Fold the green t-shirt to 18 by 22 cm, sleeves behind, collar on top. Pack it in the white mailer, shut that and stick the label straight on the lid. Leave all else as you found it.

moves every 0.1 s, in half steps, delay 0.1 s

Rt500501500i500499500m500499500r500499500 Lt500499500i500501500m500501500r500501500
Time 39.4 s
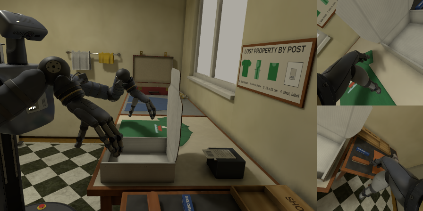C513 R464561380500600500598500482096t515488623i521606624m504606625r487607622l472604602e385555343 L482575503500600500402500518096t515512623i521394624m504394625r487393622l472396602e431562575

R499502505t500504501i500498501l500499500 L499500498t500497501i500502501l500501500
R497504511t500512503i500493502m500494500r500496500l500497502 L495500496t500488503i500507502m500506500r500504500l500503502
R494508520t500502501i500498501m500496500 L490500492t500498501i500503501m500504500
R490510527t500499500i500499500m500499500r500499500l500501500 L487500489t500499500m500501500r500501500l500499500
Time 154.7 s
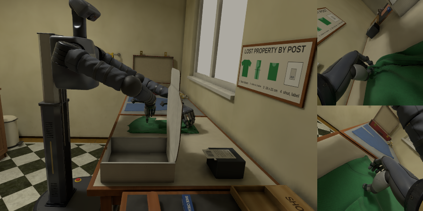C513 R486603587499597524497476597052t515514625i521580625m504580625r488581622l473583609e472534480 L549601551532592476467534588000t518452621i525440626m503450623r487451622l472448609e466543627

L499506510496500498500
L499502505497500499500
hold
hold
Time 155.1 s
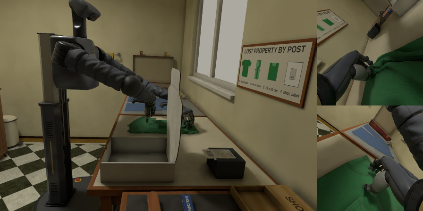C513 R486603587499597524497476597052t515514625i521580625m504580625r488581622l473583609e472534480 L549602553533591474468537587000t518452621i525440626m503450623r487451622l472448609e463547629

hold
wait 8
L501502502
L500504504
L499504505
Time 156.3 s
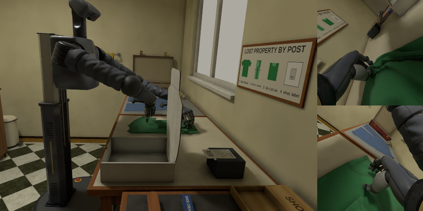C513 R486603587499597524497476597052t515514625i521580625m504580625r488581622l473583609e472534480 L549602553533591474468537587000t518452621i525440626m503450623r487451622l472448609e463547628

L500502507
L500502507499502498500
L499504505t502473484e501498502
L499502503503500501500t500481490i495520492m501503498r500498500l500498500e505490501
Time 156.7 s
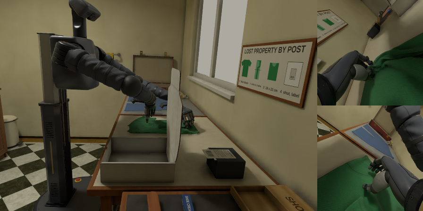C513 R486603587499597524497476597052t515514625i521580625m504580625r488581622l473583609e472534480 L549603555534590473468538587000t518452621i525440626m503450623r487451622l472448609e463547629

L501498502504500502500t498499500i496509497m501496501r500493500l500494500
L500498500504500502500t497514503i497500499m501490502r501492500l500490500
L500498500504500502500t497515504i498502499m501491502r500492500l499493500
L500496500505500501500t497520503i499496499m501488501r500491500l500493500
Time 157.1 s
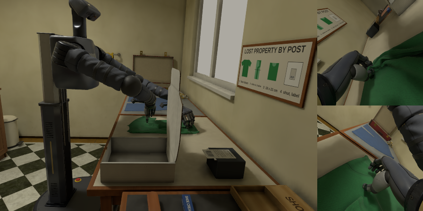C513 R486603587499597524497476597052t515514625i521580625m504580625r488581622l473583609e472534480 L549603555533591476468535588002t516459623i521441626m504443625r488444622l472441609e464546629

L500498500507500503500t499509501i500497500m500496500r500495500
L500498500505500504500t500508500i500493500m500493500r500492500l500491500
L500498500504500502500t501501500i500496500m500498500r500496500l500495500
L500496500505500501500t501506500i500493500m500494500r500492500l500492500
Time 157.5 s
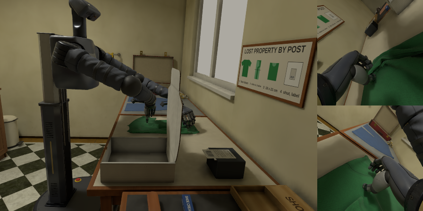C513 R486603587499597524497476597052t515514625i521580625m504580625r488581622l473583609e472534480 L549603555530593479467531589023t515473625i521435625m504434625r488435621l472433609e465543629

L500496500505500501500t500503500i500497500m500497500r500497500l501497500
L500498500504502502500t500507500i500493500m500493500r500493500l501493500
L500498500504502502500t500503500i500497500m500497500r500497500l500497500
L501496502505500501500t500507500i500492500m500493500r500493500l500493500
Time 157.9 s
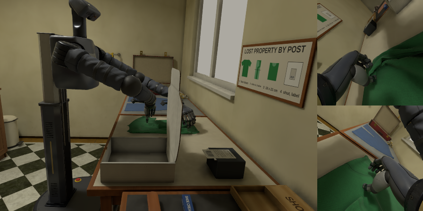C513 R486603587499597524497476597052t515514625i521580625m504580625r488581622l473583609e472534480 L549602555529594482467527591035t515478625i521428625m504428625r488428622l473426609e466541628

L499496503507500503500r500495500
L499492503505500504500i500496500
L500484504505502504500
L501474509508504505500
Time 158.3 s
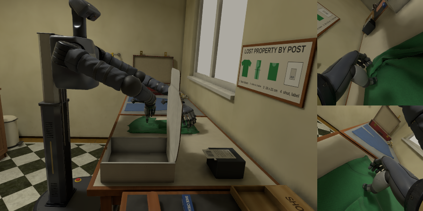C513 R486603587499597524497476597052t515514625i521580625m504580625r488581622l473583609e472534480 L549600556526595486467522592046t515484625i521422625m504422625r488422622l473420609e468538628

L501468513510504508500
L503468517510504508500
L502474522509506506500i500501500
L500482528506506506500
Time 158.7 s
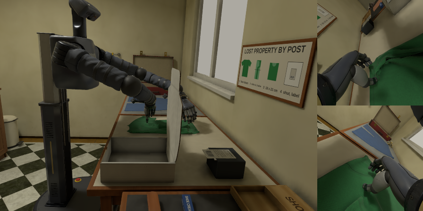C513 R486603587499597524497476597052t515514625i521580625m504580625r488581622l473583609e472534480 L549595559522597492469515594046t515484625i521422625m504422625r488422622l473420609e470533629

L504488533506504506500t500499500m500501500r500501500l500501500
L504494537506504506500e502486508
L503492540505506504500m499500500e500486512
L502494546504506502500t500494499i500503500m500501500r500501500e498492515
